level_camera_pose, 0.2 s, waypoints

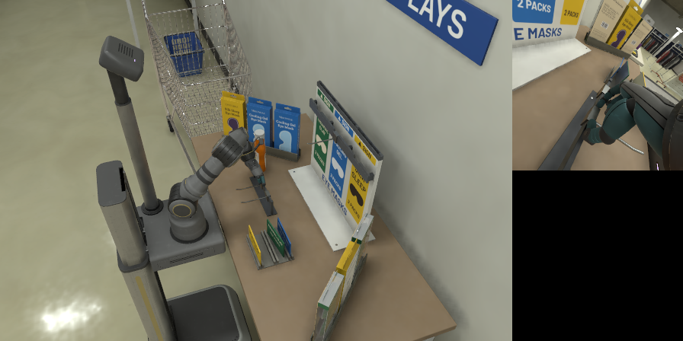R -9 1266 1298, 23 97 8, 31 0 -95, 16, tips 14 19 91, 15 58 92, 5 37 56. Base. Camera 1344, -2 68 73, 100 3 0
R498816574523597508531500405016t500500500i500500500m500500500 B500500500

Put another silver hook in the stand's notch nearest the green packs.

R498814574523597508531500405001t500503499i501495498m500500499
